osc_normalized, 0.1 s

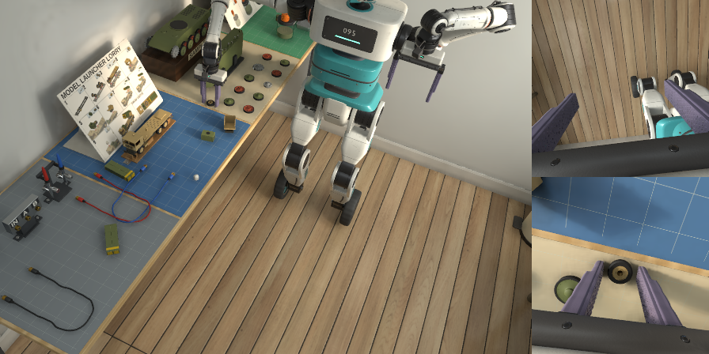R 312 -491 796, 0 0 -100, 9 -100 0, 49. L 339 281 1184, 0 0 -100, 0 -100 0, 128. Base. Camera 1807 325 2191, -64 -22 -74, -41 91 9

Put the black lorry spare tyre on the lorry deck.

[0.000, 0.000, 0.000, 0.000, 0.000, 0.000, 0.50, 0.000, 0.000, 0.000, 0.000, 0.000, 0.000, -1.00, 0.000, 0.000, 0.000]
